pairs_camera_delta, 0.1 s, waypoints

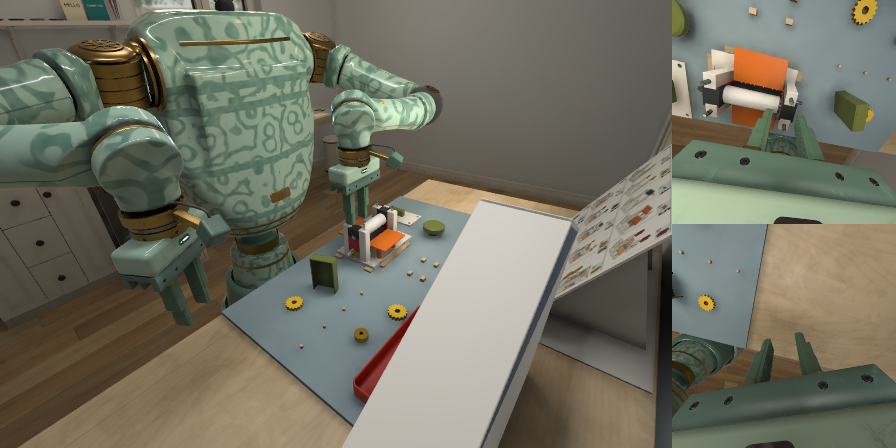R -193 109 427, 7 87 49, -21 49 -85, 31. L 45 -19 693, 7 87 49, -67 40 -63, 31. Base. Camera 450, -7 -87 -49

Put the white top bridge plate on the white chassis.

R: position x=+0 y=-1 z=+1 | L: position x=+36 y=-51 z=+47 rotation rx=-0.1 ry=-0.5 rz=+0.2 | base forward=+0 left=+0 turn_left=+0.0
